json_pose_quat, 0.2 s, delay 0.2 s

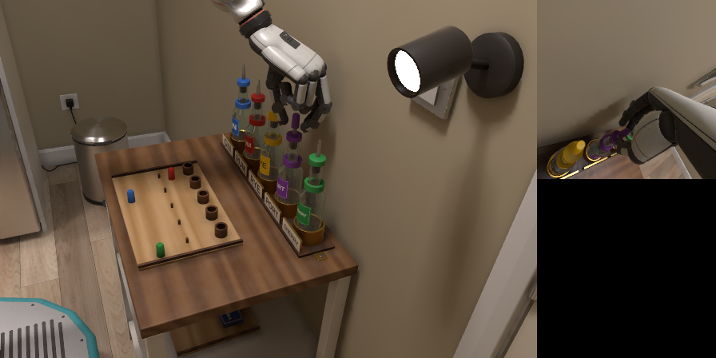R 790 -171 247, 2 -4 -100, 73 -68 4, 29, tips 22 41 177, 33 92 178, 9 92 179, -14 56 89, -31 55 82. Base. Camera 364 -945 690, 36 75 -56, 91 -40 5
{"arm": {"position": [0.790, -0.171, 0.247], "rotation": [0.021, 0.917, 0.399, 0.001], "gripper": 0.029, "thumb": [0.022, 0.041, 0.177], "index": [0.033, 0.092, 0.178], "middle": [0.009, 0.092, 0.179], "ring": [-0.014, 0.056, 0.089], "little": [-0.031, 0.055, 0.082]}, "base": [0.000, 0.000, 0.000]}

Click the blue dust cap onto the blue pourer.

{"arm": {"position": [0.783, -0.168, 0.286], "gripper": 0.030, "ring": [-0.014, 0.056, 0.093], "little": [-0.030, 0.055, 0.084]}}
